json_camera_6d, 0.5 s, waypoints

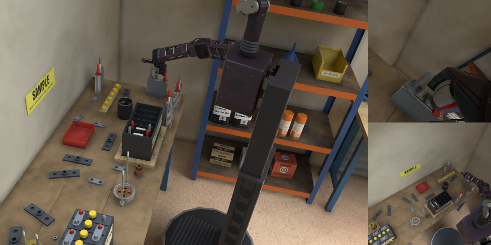R -154 -265 2165, -13 79 60, 14 -58 80, 7, tips 13 31 104, 17 50 105, 3 50 105, -11 50 103, -23 46 92. Base. Camera 2011, 13 -79 -59
{"arm": {"position": [-0.154, -0.265, 2.165], "rotation": [-0.981, -0.189, 0.038, 0.143, -0.581, 0.801], "gripper": 0.007, "thumb": [0.013, 0.031, 0.104], "index": [0.017, 0.050, 0.105], "middle": [0.003, 0.050, 0.105], "ring": [-0.011, 0.050, 0.103], "little": [-0.023, 0.046, 0.092]}, "base": [0.000, 0.000, 0.000]}

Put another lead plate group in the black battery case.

{"arm": {"position": [-0.153, -0.273, 2.158], "rotation": [-0.985, -0.170, 0.016, 0.114, -0.585, 0.803], "gripper": 0.000, "thumb": [0.018, 0.066, 0.083], "index": [0.017, 0.028, 0.095], "middle": [0.004, 0.040, 0.100], "ring": [-0.010, 0.042, 0.100], "little": [-0.023, 0.045, 0.092]}, "base": [0.000, 0.000, 0.000]}
